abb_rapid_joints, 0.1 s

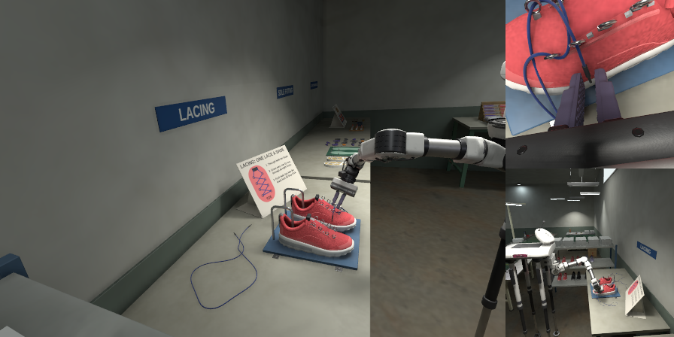R joints -21 101 117 101 110 93 15, 769 -75 75, 32 57 -76, 95 -20 26, 13. Torso joints 677. Base. Camera 659 1025 639, 40 -86 -32, -92 -39 -9
MoveAbsJ [-21.2,101.0,116.8,101.1,110.4,93.2,14.9], vmax, fine, tool0;
g_MoveTo 13.1;
Set_torso [676.8];
Set_base [0.0,0.0,0.0];

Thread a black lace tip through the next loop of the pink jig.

MoveAbsJ [-21.3,101.0,116.8,101.3,110.5,93.1,14.8], vmax, fine, tool0;
g_MoveTo 18.6;
Set_base [-0.1,0.0,0.0];
